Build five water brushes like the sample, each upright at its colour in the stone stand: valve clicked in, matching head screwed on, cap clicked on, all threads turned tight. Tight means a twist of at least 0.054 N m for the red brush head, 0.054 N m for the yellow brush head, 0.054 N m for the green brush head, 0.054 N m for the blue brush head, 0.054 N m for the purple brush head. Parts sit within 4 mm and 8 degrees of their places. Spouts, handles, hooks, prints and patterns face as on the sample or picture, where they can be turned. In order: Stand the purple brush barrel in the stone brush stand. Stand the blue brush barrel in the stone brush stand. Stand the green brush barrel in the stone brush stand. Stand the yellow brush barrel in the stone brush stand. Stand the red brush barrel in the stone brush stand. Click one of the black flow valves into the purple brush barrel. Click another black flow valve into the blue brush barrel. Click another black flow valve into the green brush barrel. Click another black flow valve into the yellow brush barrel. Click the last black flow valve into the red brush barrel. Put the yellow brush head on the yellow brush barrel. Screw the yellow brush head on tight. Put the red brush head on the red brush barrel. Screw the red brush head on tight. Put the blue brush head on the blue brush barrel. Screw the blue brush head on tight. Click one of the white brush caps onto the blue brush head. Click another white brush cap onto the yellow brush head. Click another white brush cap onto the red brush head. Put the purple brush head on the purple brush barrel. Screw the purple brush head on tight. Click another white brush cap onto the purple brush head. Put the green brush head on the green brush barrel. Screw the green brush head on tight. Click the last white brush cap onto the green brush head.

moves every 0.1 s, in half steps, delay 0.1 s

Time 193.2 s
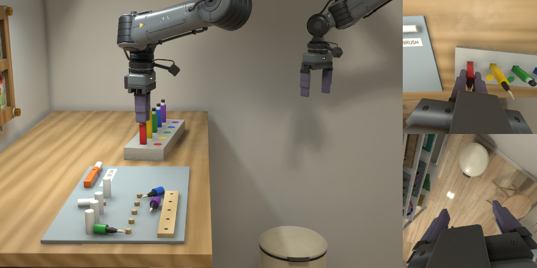C514 R593577683500600500577500564094e662475646 L462584615499600500522500598019e515505556

L498500501500606500500
L498500501502606499500
L498500501502606499500
L499500503500606500500
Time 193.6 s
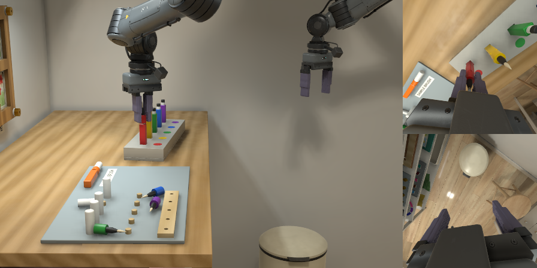C514 R593577683500600500577500564094e662475646 L462584615500600501591500541019e499499549

L501500502500606500500
L500500500500606500500
L500500500500608500500
L500500500500606500500
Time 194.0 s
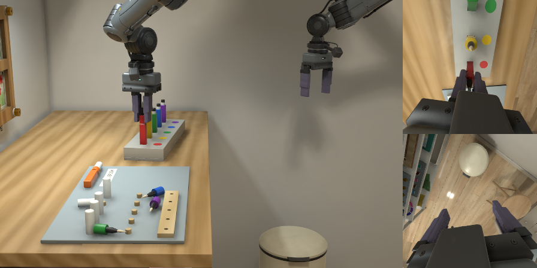C514 R593577683500600500577500564094e662475646 L462584615500600500593500462019e485493546

L500500500500606500500
L500500500500608500500e468480503
L500500500500608500500
L500500500500606500500
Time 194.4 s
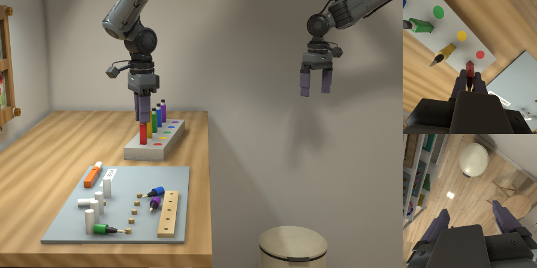C514 R593577683500600500577500564094e662475646 L462584615501600500535500406019e477487546

L500500500500606500500
L500500500500608500500
L500500500500608500500
L498500501500608500500
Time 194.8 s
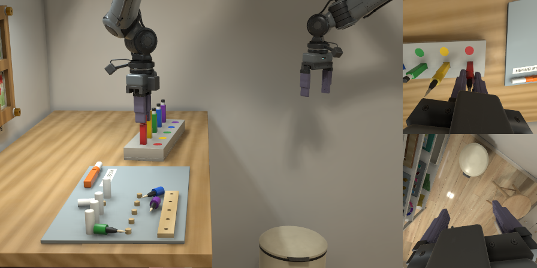C514 R593577683500600500577500564094e662475646 L462584615500600500456500410019e470482547

L498500501500608500500
L497498499500606500500
L499500498500598500510
L498500501500562500500
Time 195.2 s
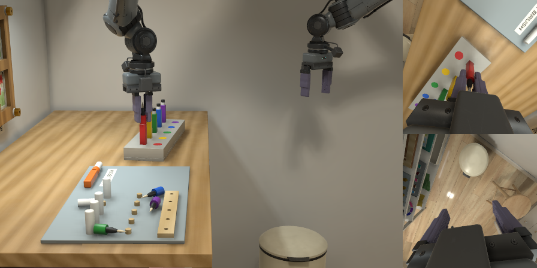C514 R593577683500600500577500564094e662475646 L462584615501600499405500470019e464478549

hold
hold
hold
L502500499
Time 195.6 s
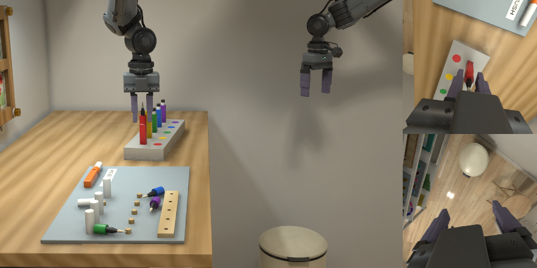C514 R593577683500600500577500564094e662475646 L462584615500600499401500488029e462477550

hold
hold
hold
L500500500500456500500
L500500500500410500500e522520491
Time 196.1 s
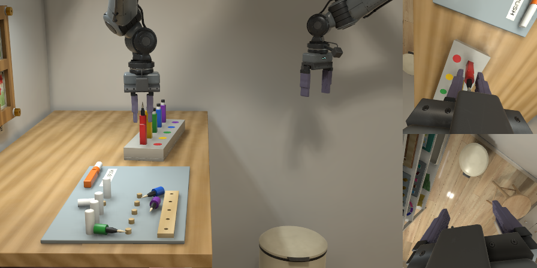C514 R593577683500600500577500564094e662475646 L462584615500600499401500488029e462477550

L500500500500394500500
L502500499500392500500
L500500500498392501500
L500500500498394501500
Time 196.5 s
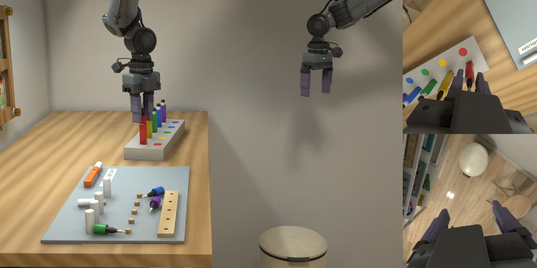C514 R593577683500600500577500564094e662475646 L462584615501600500436500424029e467481548

L501500502500394500500
L500500500500392500500
L500500500500392500500
L501500502500394500500e540526495
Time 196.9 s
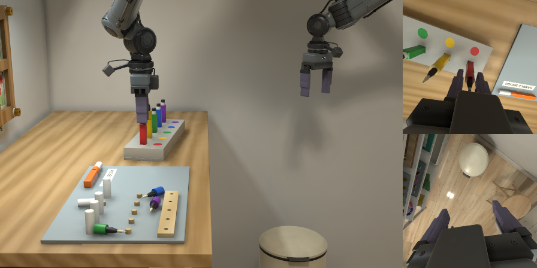C514 R593577683500600500577500564094e662475646 L462584615501600500512500401029e473485546

L500500500498394501500
L500502500498392501500
L500500500501392502500
L500500500501394502500
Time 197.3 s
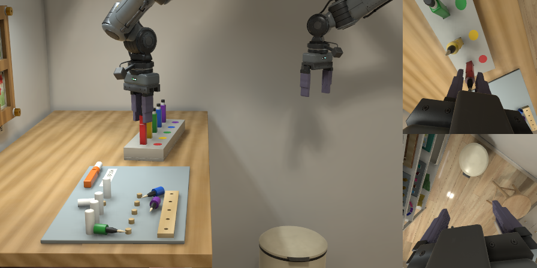C514 R593577683500600500577500564094e662475646 L462584615501600500581499441029e481491546

L500500500500394500500
L499500503500392500500
L500500500500392500500
L502502499500394500500e566532523
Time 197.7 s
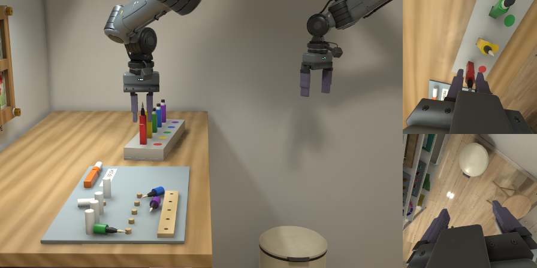C514 R593577683500600500577500564094e662475646 L462584615500600501598500519029e492496547

L500500500500394500500
L501500502500392500500
L500500500498392501500
L500500500498394501500
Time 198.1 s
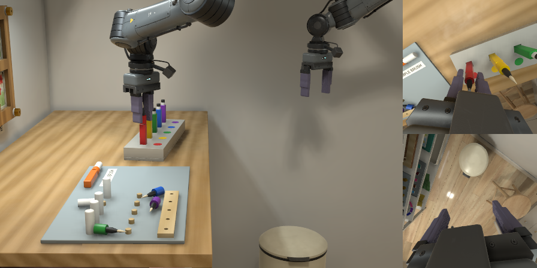C514 R593577683500600500577500564094e662475646 L462584615500600501553499585029e507503552

L500500500500394500500
L500500500500394500500
L500500500498394501500
L498500501499394503500
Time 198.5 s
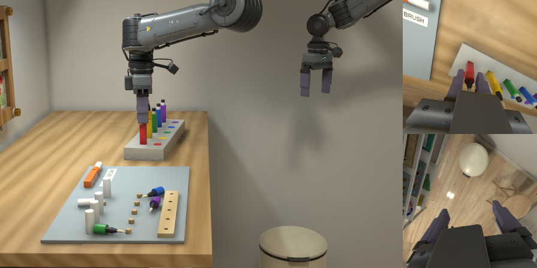C514 R593577683500600500577500564094e662475646 L462584615500600500474500597029e523507561

L500500500499396503500
L500500500498394501500
L499498503501394502500
L500498500501394502484e521498510
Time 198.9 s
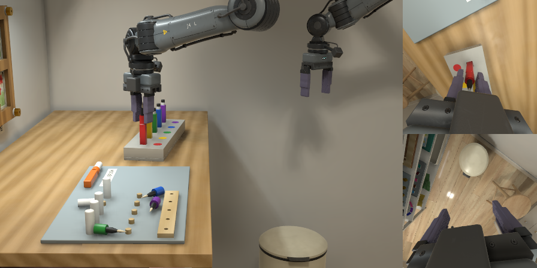C514 R593577683500600500577500564094e662475646 L462584615500600499412501547029e532507566

L499500498498394501500
L497500499498402501500
L499500503500440500500
L501500502500480500500
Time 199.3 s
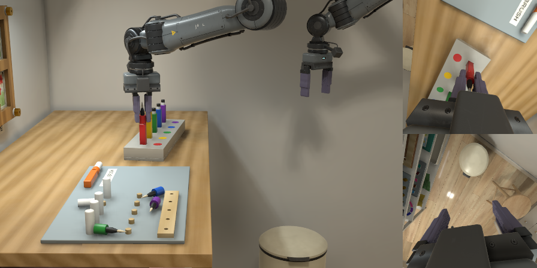C514 R593577683500600500577500564094e662475646 L462584615500600499405500470019e536507570

hold
hold
hold
hold
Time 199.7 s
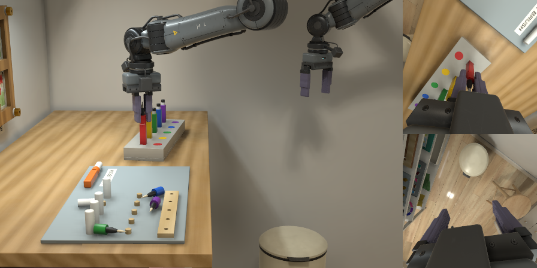C514 R593577683500600500577500564094e662475646 L462584615501600499408500461019e537507570

L500500500501546502500
L500500500501590502500
L500500500502606499500
L498500501501606497500
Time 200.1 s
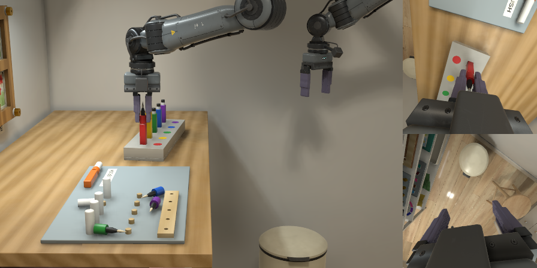C514 R593577683500600500577500564094e662475646 L462584615499600499400499504019e535507567

L498500501500608500500e466500482
L500500500500608500500
L500500500500606500500
L498500501500606500500e452498477
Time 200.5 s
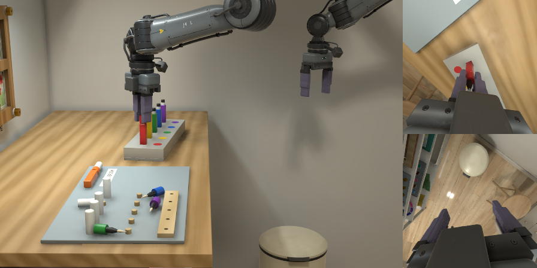C514 R593577683500600500577500564094e662475646 L462584615499600499436500577019e529507564

L498500501501606497500
L498500501501606497500e439492473
L501500502500606500500
L500500500500606500500
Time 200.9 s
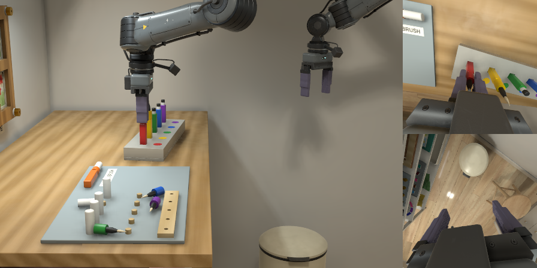C514 R593577683500600500577500564094e662475646 L462584615499600500512500599019e517506558

L500500500502606499500
L498500501501604497500
L498500501500604500500
L500500500500606500500
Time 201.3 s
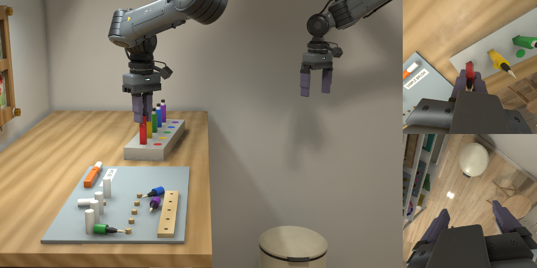C514 R593577683500600500577500564094e662475646 L462584615500600501581500559019e501501550

L500500500500606500500
L500500500500606500500
L500500500500606500500
L500500500500608500500
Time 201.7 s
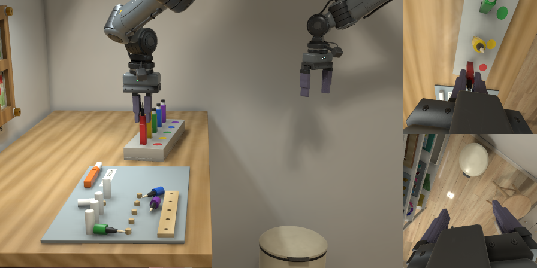C514 R593577683500600500577500564094e662475646 L462584615500600501598500482019e488494546

L498500501500608500500
L498500501500606500500
L500500500500606500500
L500500500500608500500
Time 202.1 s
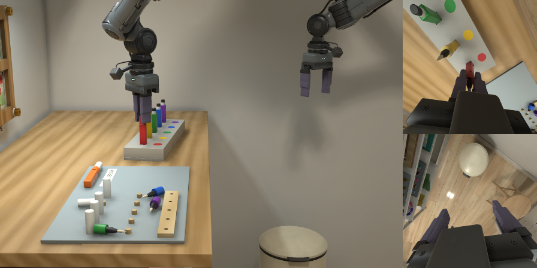C514 R593577683500600500577500564094e662475646 L462584615501600500554500416019e478488546

L498500501500608500500
L498500501500606500500
L498500501500606500500
L500500500500608500500e479484504
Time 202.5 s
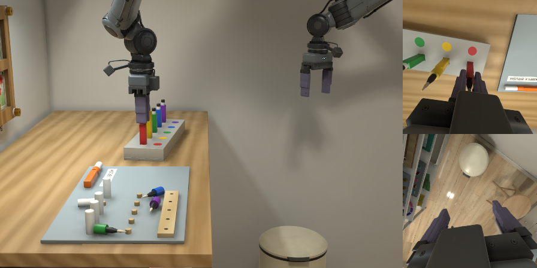C514 R593577683500600500577500564094e662475646 L462584615501600499485499401019e470483548

L500500500502608499500
L498500501502608499500
L498500501500608500500
L500500500500600500500
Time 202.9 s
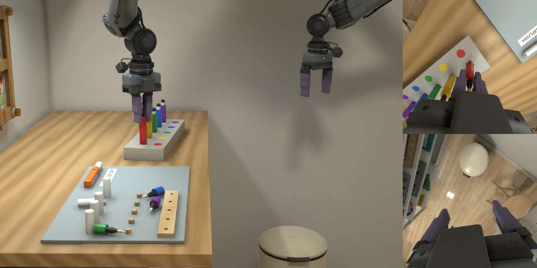C514 R593577683500600500577500564094e662475646 L462584615501600499412500452019e465479549

L501500497500564500500
L499500498500522500504
hold
hold
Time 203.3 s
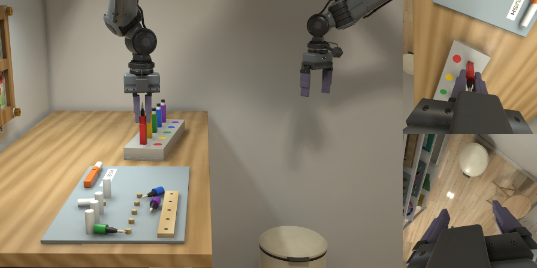C514 R593577683500600500577500564094e662475646 L462584615500600499401500488019e462477550

hold
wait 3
L500500500500502500510
hold
hold
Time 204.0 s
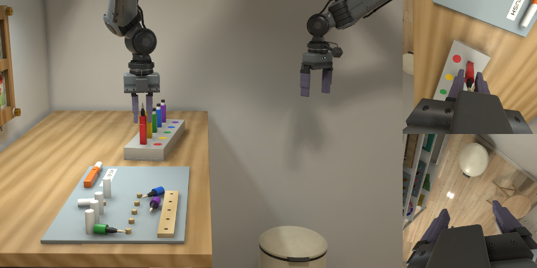C514 R593577683500600500577500564094e662475646 L462584615500600499401500488029e462477550

hold
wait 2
L500472500
L500448500501498502500
L496450497501484502500
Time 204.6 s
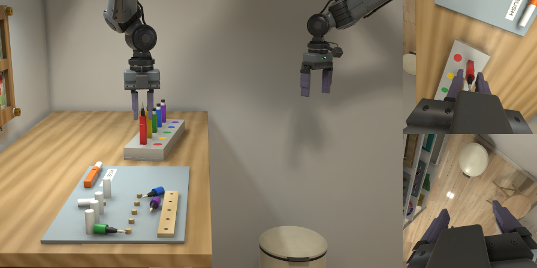C514 R594577683500600500577500564094e662475646 L462582615501600499401500488029e462476549

L500464496502472499500
L503472496503466501500
L501474493503462501500
L502478490503462501500
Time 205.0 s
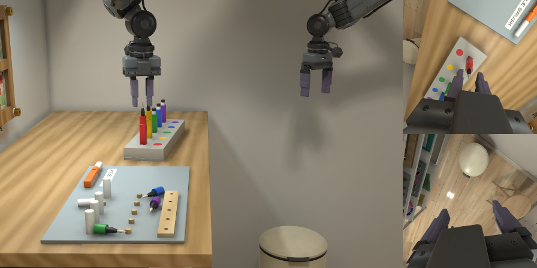C514 R593577683500600500577500564094e662475646 L462572614499600501406500467029e461472546

L501482488504462503500
L502486486504462503500
L502486486503462501500
L502488486503464501500
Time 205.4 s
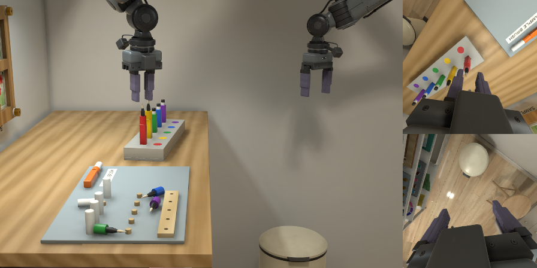C514 R593577683500600500577500564094e662475646 L462568611497600503419500441029e462469541

L501488484504464503500
L502490481502462504500
L503492480502462504500
L502494481502462504500
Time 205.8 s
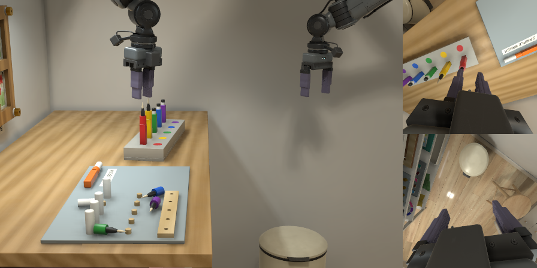C514 R593577683500600500577500564094e662475646 L462566608495600504437500423029e463466536

L501496479502464504500
L502496479502464504500
L502496479502462504500
L502498479502462504500
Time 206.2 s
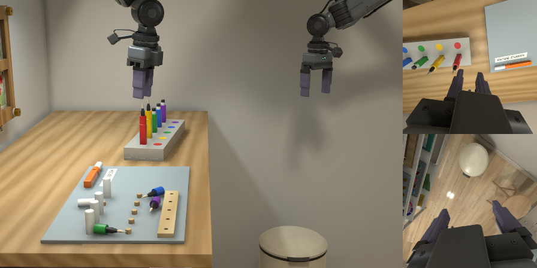C514 R593577683500600500577500564094e662475646 L463565603491600503465500406029e464464532

L502498477502462504500
L503500476499464503500
L503500476499464503500
L503500476500462504500
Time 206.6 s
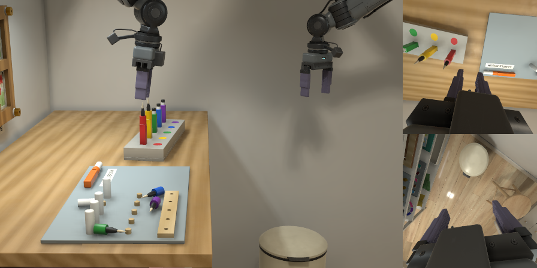C514 R593577683500600500577500564094e662475646 L464564598488599500493500400029e465461529

L502502474500462504500
L503502476500462504500
L503502476499464503500
L502502474499464503500
